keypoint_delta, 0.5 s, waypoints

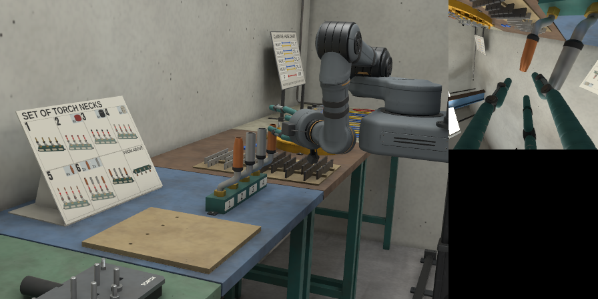R 164 260 1691, -41 -1 91, -47 86 -20, 55. Base. Camera 475, 1 21 98, 100 -3 0

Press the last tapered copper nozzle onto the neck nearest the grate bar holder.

R503396496521461509477536492 B500500500
